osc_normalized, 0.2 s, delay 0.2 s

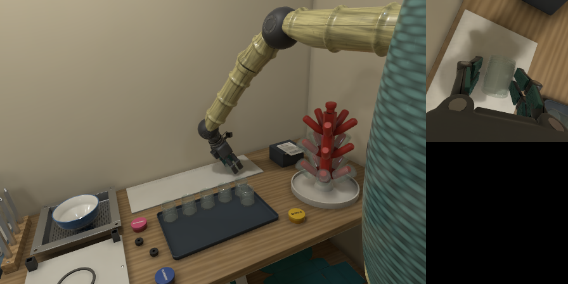R 865 -335 42, -11 -44 -89, -97 23 0, 66. Camera 72 430 673, 70 -58 -42, -67 -74 -9

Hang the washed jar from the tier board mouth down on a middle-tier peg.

[0.007, 0.018, 0.005, -0.225, 0.049, -0.001, -0.18]
